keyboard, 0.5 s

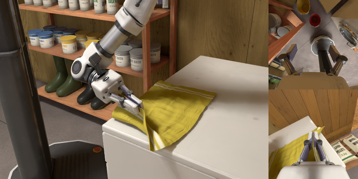R -10 342 603, 65 13 -75, -74 33 -58, 2. L 127 266 1431, 0 100 0, 16 0 -99, 96. Camera 1252, -2 44 90, 100 4 0

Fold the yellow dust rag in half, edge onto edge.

R> d55 r6 w68 k13 q7 j10 x1
